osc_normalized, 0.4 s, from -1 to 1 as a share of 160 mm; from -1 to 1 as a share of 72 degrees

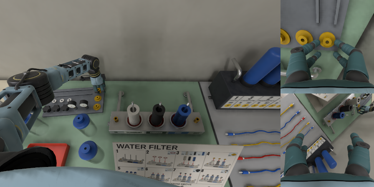R 375 -436 1254, 12 47 -88, 34 81 48, 112, tips 19 -66 131, 19 66 131, -19 66 131, -19 -66 131. L 551 368 832, 0 0 -100, 93 37 0, 33, tips 19 25 131, 19 -25 131, -19 -25 131, -19 25 131. Base. Head 13 56. Camera 124 15 1502, 55 12 -83, 22 -98 0

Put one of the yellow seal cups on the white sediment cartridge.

[0.000, 0.000, 0.000, 0.000, 0.000, 0.000, -1.00, 0.000, 0.000, 0.000, 0.000, 0.000, 0.000, 0.000, 0.000, 0.000, 0.000, 0.000, 0.000, 0.000, 0.000, 0.000, 0.000, 0.000, 0.000, 0.64, 0.000, -0.032, 0.000, 0.000, 0.065, 0.000, 0.000, 0.059, 0.000, 0.000, -0.032, 0.001, 0.000, 0.000, 0.000, 0.000, 0.000]
